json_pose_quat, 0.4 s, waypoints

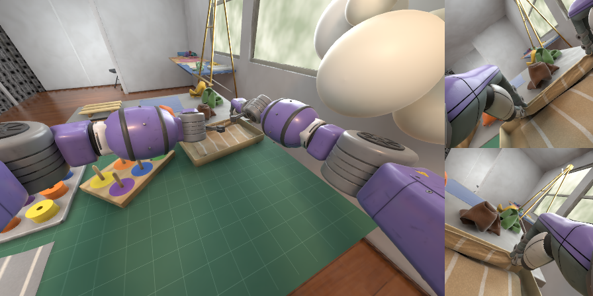R 846 -49 61, 50 15 -86, 82 25 52, 0, tips 15 40 125, 22 48 125, 4 50 127, -12 46 122. L 743 114 62, 50 14 -86, -82 -23 -52, 0, tips 13 -39 125, 22 -50 125, 7 -49 125, -12 -47 122. Base. Head 0 37. Camera 219 0 361, 80 0 -60, 0 -100 0
{"right": {"position": [0.846, -0.049, 0.061], "rotation": [0.162, 0.574, 0.773, 0.215], "gripper": 0.000, "thumb": [0.015, 0.040, 0.125], "index": [0.022, 0.048, 0.125], "middle": [0.004, 0.050, 0.127], "ring": [-0.012, 0.046, 0.122]}, "left": {"position": [0.743, 0.114, 0.062], "rotation": [0.215, -0.768, 0.582, -0.162], "gripper": 0.000, "thumb": [0.013, -0.039, 0.125], "index": [0.022, -0.050, 0.125], "middle": [0.007, -0.049, 0.125], "ring": [-0.012, -0.047, 0.122]}, "base": [0.000, 0.000, 0.000], "head": [0.000, 0.649]}

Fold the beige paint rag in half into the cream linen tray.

{"right": {"position": [0.821, -0.063, 0.054], "rotation": [0.129, 0.576, 0.788, 0.174], "thumb": [0.020, 0.078, 0.104], "index": [0.018, 0.026, 0.113], "middle": [0.006, 0.036, 0.118]}, "left": {"position": [0.719, 0.100, 0.054], "rotation": [0.174, -0.788, 0.577, -0.128], "thumb": [0.020, -0.079, 0.105], "index": [0.018, -0.026, 0.114], "middle": [0.005, -0.040, 0.120], "ring": [-0.012, -0.048, 0.122]}, "head": [0.002, 0.649]}
